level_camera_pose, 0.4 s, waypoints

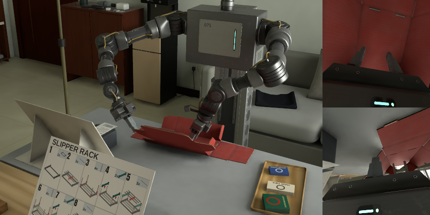R -116 864 1785, 54 74 -39, 59 0 81, 0. L 145 892 1744, -36 91 19, 47 0 88, 60. Base. Camera 1684, 0 39 92, 100 -1 0
R471716696554574461559500581000 L536723686464591519547500588060 B500500500

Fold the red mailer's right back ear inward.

R470719686544581461566500575000 L536727688464591518544500590060
